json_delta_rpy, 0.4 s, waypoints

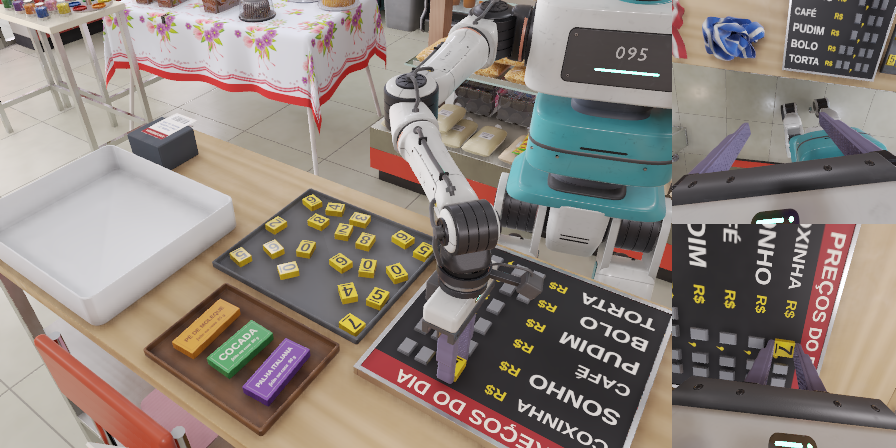R 612 -173 881, 0 1 -100, 97 -25 0, 35. L 266 158 1159, 0 0 -100, 0 -100 0, 128. Base. Camera 1171 -112 1573, -73 -31 -61, -36 93 -5

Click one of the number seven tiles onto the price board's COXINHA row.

{"right": {"position": {"x": 0.3, "y": -0.2, "z": -20.7}, "rotation": {"roll": -0.1, "pitch": 0.0, "yaw": 0.0}, "grip": 0.19}, "left": {"position": {"x": 0.2, "y": -0.2, "z": -0.1}}}
